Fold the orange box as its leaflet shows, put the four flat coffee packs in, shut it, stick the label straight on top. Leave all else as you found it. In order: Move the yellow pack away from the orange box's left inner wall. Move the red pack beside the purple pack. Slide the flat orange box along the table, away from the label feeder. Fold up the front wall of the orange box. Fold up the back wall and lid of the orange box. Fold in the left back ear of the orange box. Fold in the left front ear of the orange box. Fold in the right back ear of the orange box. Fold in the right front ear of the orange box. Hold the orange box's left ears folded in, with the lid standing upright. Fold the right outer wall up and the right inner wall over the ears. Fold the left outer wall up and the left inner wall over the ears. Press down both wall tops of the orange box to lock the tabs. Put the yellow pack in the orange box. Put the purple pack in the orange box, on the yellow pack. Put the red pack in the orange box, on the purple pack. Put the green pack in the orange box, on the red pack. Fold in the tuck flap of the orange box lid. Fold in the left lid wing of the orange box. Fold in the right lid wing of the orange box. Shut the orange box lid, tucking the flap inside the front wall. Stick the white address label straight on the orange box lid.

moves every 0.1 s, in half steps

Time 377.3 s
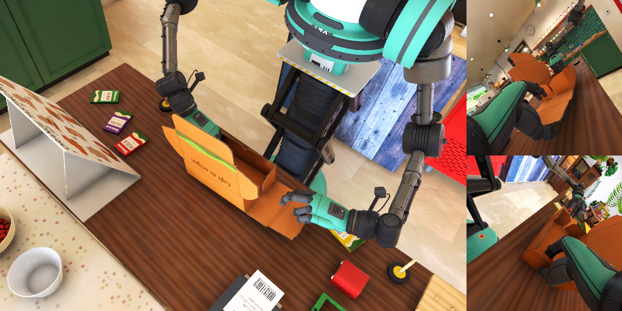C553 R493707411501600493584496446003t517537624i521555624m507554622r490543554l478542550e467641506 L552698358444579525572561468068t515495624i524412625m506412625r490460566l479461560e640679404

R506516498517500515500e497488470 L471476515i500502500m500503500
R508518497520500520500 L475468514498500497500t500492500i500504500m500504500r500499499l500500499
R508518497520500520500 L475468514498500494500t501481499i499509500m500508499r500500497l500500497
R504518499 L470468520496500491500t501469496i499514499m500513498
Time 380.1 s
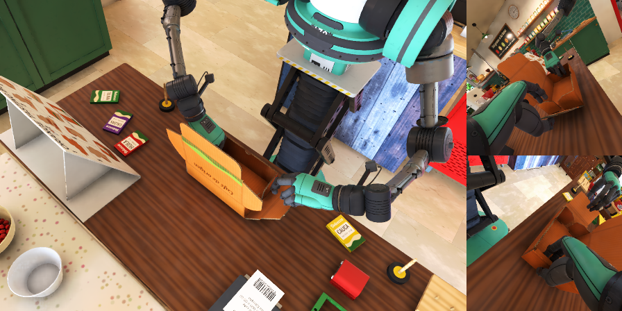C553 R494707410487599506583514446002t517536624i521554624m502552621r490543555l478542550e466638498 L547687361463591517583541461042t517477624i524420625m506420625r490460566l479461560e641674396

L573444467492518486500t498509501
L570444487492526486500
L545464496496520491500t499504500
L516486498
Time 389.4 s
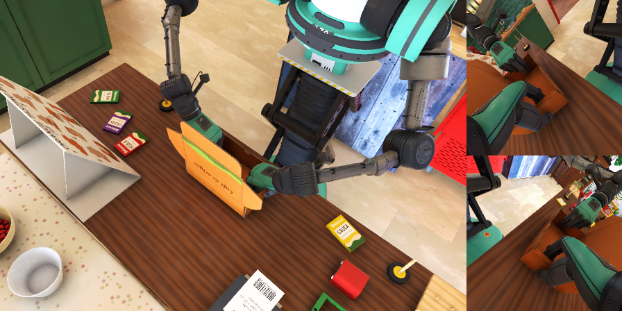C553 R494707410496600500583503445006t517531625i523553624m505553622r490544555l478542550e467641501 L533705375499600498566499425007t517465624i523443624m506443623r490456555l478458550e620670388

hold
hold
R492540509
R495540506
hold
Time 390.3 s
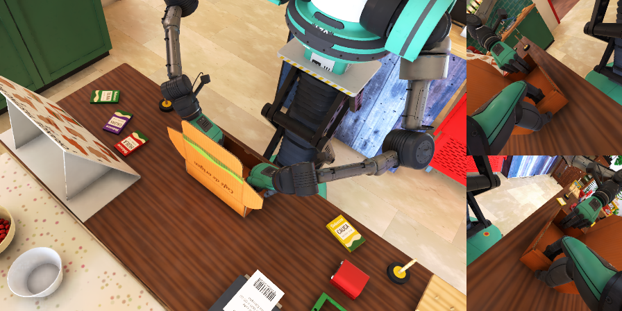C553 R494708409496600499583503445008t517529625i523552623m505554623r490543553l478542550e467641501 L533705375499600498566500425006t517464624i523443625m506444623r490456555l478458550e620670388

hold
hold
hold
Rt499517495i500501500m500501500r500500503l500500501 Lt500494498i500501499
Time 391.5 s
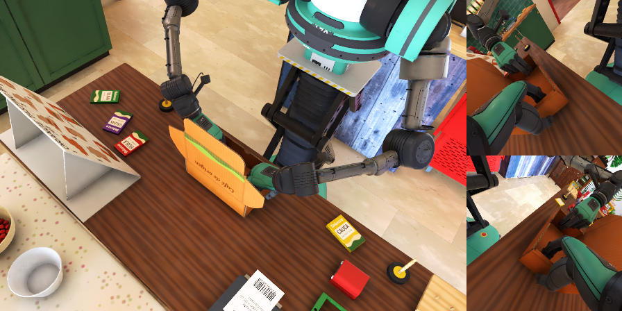C553 R495708409497600497583501444029t514524624i524569625m507568625r491541555l478539558e467641502 L532705375498600499566500425025t516474624i523433625m506434624r490458555l478459553e620670388

R494544509t501501500r499501520 Lt499502500r499503514l501501503
Rr499502521 Lr499501514l501502504
Rr500502522 Lr500500514l501501503
R495528506t500497500i500503500m500503500r500503522 L499504496t500504500i500495500m500496500r500499513
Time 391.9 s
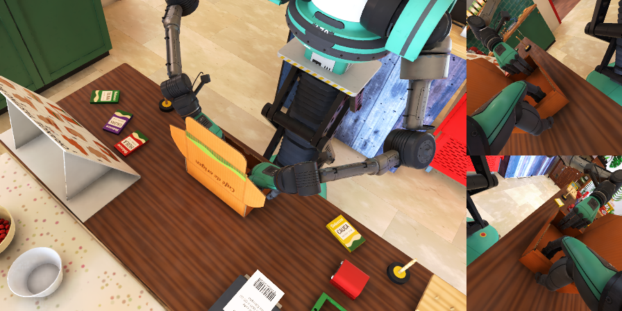C553 R495708409497600497583501444028t515525624i524569625m507568625r490540557l478540559e467641502 L533704375497600498567501425028t515475624i523432626m506432625r490461561l478461558e621670388

R498498504r499503523 L496470498r500498513l501500502
R500468503t500496500i500504500m500505500r499504521e495482496 L496434498t500505500i500495500m500495500r500497510
R500442500t500497500i500503500r499502509 L499408496503498498500t500504500i500496500m500495500r500498502
R498414504503502498500t500495500i500505500m500505500r500498491 L517406489502488499500t500504500i500496500m500495500r500499497
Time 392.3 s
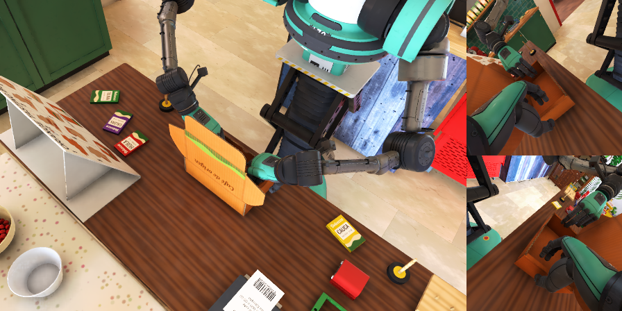C553 R494699409500600501582501443038t515521624i524573625m507574625r489543579l479540559e466638503 L532690374500600500567500426040t515480624i523425626m506425625r490459573l479461559e619668385

R495414516502506499500t500495500r501497488 L542420476500476500500t500509500i500492500m500491500r500501496
R481422527500514500500t500495500i500504500m500504500r501498490 L559432462500466500500t500504500i500496500m500497500r500501497
R466438538500524500500t500492500i500508500m500508500 L565444453502460499500t500508500i500493500m500493500r500500498
R456450544502532499500t500496500i500504500m500504500r500500498 L549458462502466499500t500511500i500490500m500490500r500500498
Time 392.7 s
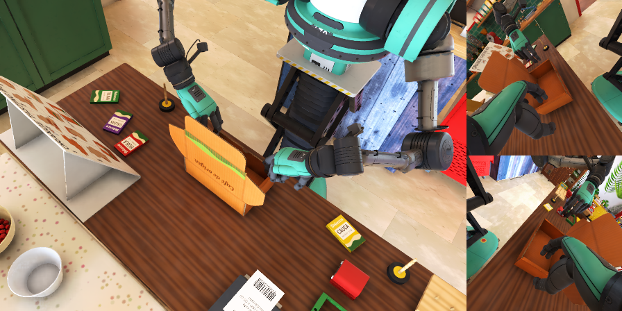C553 R489685415499600501575501434052t515513624i524581626m507581625r490540567l479540559e464632510 L544677367499600500583501445055t515488624i523418626m506418625r490459570l479461559e628664383

R452454549502536499500t500492500i500508500m500508500 L525478481t500510500r500500498
R462462542502530499500t500491500i500508500m500508500 Lr500500498
R480480523 L500502500r500500498
Ri500504500
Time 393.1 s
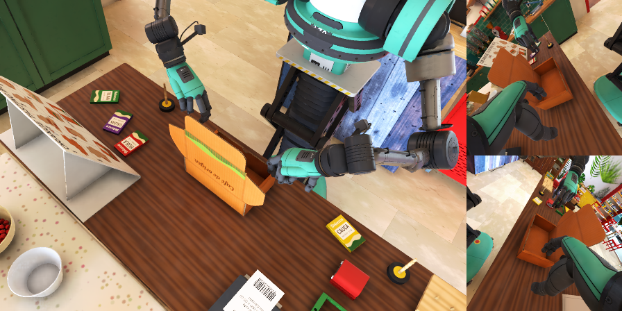C553 R483678422500600501563500422069t515504624i524589626m507589625r490540566l479540559e465627522 L546675366500600500585500448071t515496624i523410626m506410625r490459567l479461559e632664382

hold
hold
hold
hold
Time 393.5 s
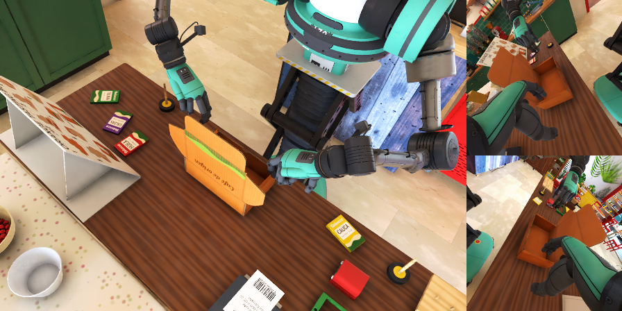C553 R483678422500600501563501422071t515504624i524590626m507589625r490540566l479540559e465627522 L546675366500600500585500448071t515496624i523410626m506410625r490459567l479461559e632664382

R500500503 L500500503
L502500503
R501500502
hold
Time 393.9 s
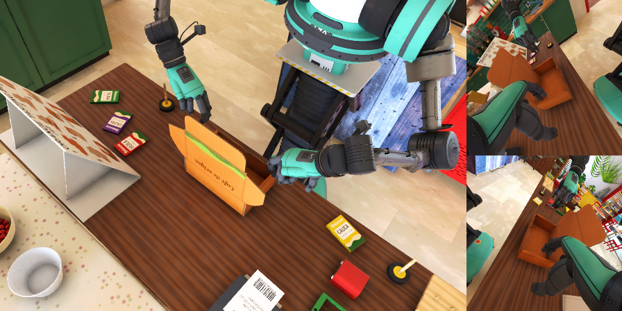C553 R483678422500600501563501422071t515504624i524590626m507589625r490540566l479540559e465627522 L546675366500600500585500448071t515496624i523410626m506410625r490459567l479461559e632664383

hold
hold
L536500485500470500500e542508516
L573500470500440500500
L595500463500422500500
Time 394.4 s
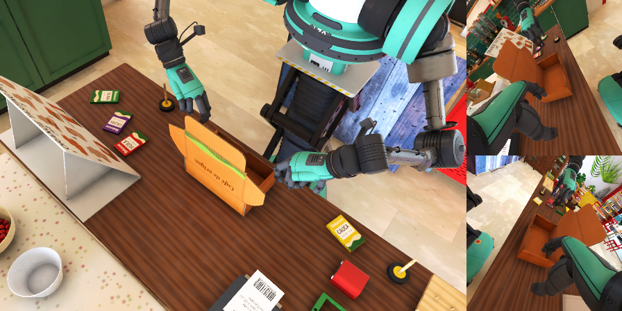C553 R483679422501600501563501422071t515504624i524590626m507589625r490540566l479540559e465627522 L550675364500600500591500459071t515496624i523410626m506410625r490459567l479461559e640665386

L595498463500422500500
L594500461500422497500e587500557
L591502461500424497500e570506562
L589506462500424497500e557512567
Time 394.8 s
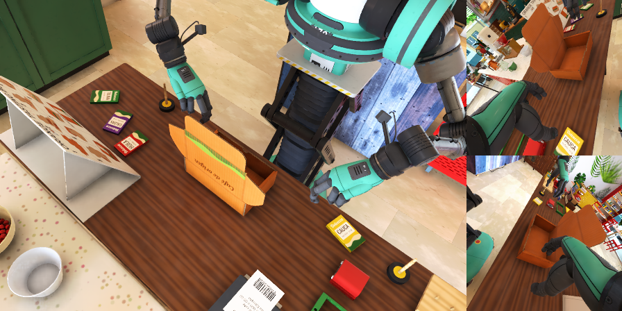C553 R483678422500600501563501422071t515504624i524590626m507589625r490540566l479540559e465627522 L571675356499600500598501519071t515496624i523410626m506410625r490459567l479461559e659665397

L586516464500426497500e543516570
L571554474500442497500e527524575
L548590484500462497500
L524576492500482497500
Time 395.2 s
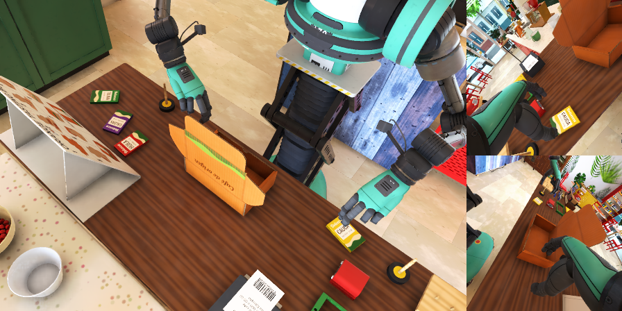C553 R483678422500600501563501422071t515504624i524590626m507589625r490540566l479540559e465627522 L585684350499600500582500557071t515496624i523410626m506410625r490459567l479461559e665669412

L508534497499494498500
hold
hold
hold
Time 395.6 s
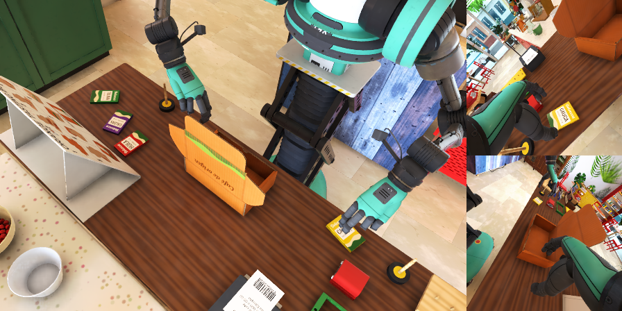C553 R483678422500600501563501422071t515504624i524590626m507589625r490540566l479540559e465627522 L586689349500600500581500559071t515496624i523410626m506410625r490459567l479461559e666670414

L500528500
L499556498
L500572500500498500500
L502570499
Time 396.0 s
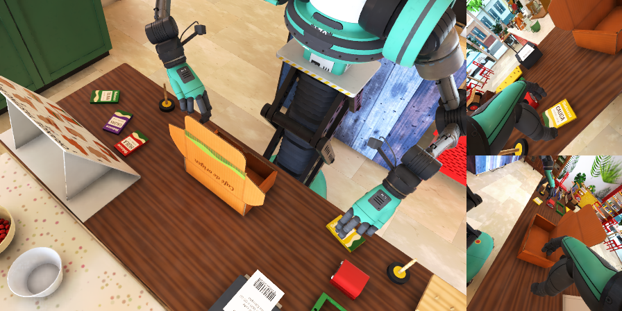C553 R483678422500600501563501422071t515504624i524590626m507589625r490540566l479540559e465627522 L586697349500600500581500559071t515496624i523410626m506410625r490459567l479461559e665671418

L500570500
L500566500
L501544502
hold
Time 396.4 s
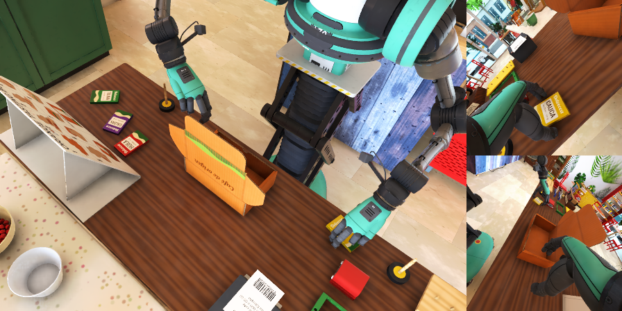C553 R483678422500600501563501422071t515504624i524590626m507589625r490540566l479540559e465627522 L586709349500600500580500560071t515496624i523410626m507410625r490459567l479461559e665673422

hold
L500504500502500499500t500496500i500502500m500503501
Lt500494500i500504500m500505501
hold
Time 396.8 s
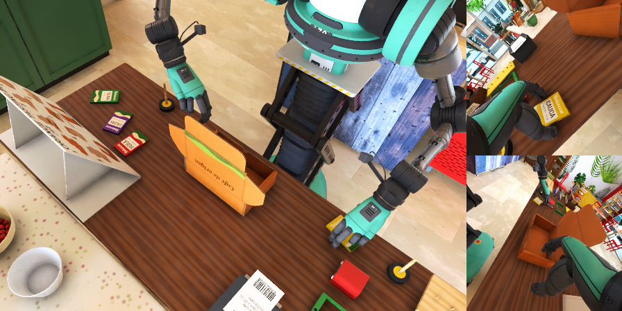C553 R483678422500600501563501422071t515504624i524590626m507589625r490540566l479540559e465627522 L586709349499600499580501560067t515494624i523412626m507411625r490459567l479461559e665673422

Lt500495500i500504500m500505500
Lt500495500i500504500m500505500
Lt500495500i500504500
Li500504500m500505500
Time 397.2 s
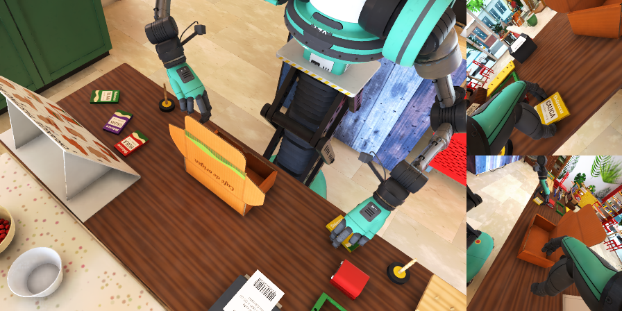C553 R483678422500600501563501422071t515504624i524590626m507589625r490540566l479540559e465627522 L586709349500600499580501560060t515489624i523416626m507414625r490459567l479461559e665673422

Lt500496500i500504500m500505500
Lt500496500i500504500m500505500
Lt500496500i500505500m500505500
L501504502t500496500m500505500
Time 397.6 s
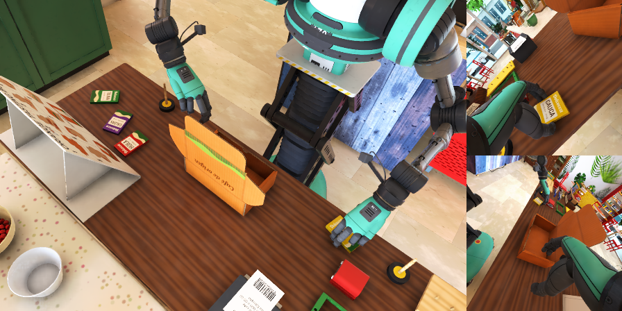C553 R483678422500600501563501422071t515504624i524590626m507589625r490540566l479540559e465627522 L586709349500600499580501560054t515487624i524418626m507419625r490459567l479461559e665673422

Lt500501500i500505500m500500501
Li500505500m500499500
Li500505500
Li500505500
hold
Li500505500
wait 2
Li500506499
Lt500496500i500502499m500501500r500500499
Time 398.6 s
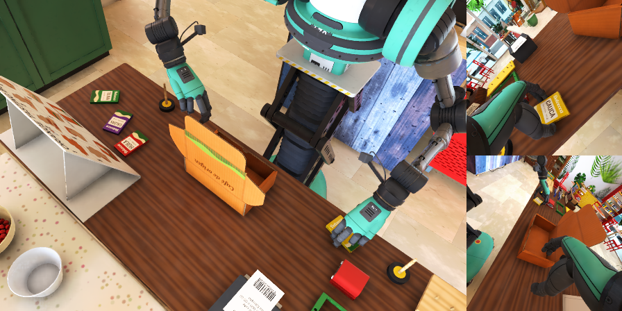C553 R483678422500600501563501422071t515504624i524590626m507589625r490540566l479540559e465627522 L586709349499600499580501560054t515489624i524420626m507418625r490459567l479461559e665673422

Lt500491499i499504499m500504499r500500497l500499499
Lt501485499i499506500m500507499l500500497
Lt501484498r500500497
Li499509499m500506499r500500497l501500497
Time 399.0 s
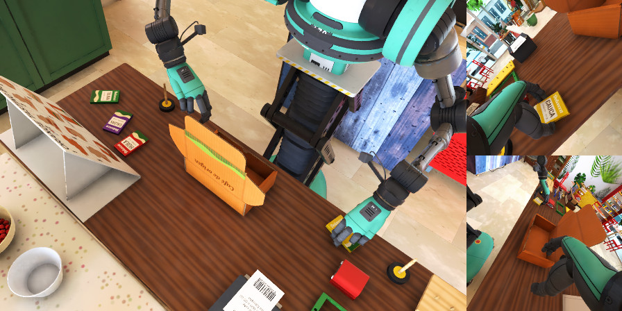C553 R483678422500600501563501422071t515504624i524590626m507589625r490540566l479540559e465627522 L586709349500600500580501560050t515486624i524421625m507420625r490459564l479461557e665673422

Lm500507499r500500497
Lr500500497l501499498
Li499510499r500500497l500500498
hold
Lt501485498r500499497l500500498
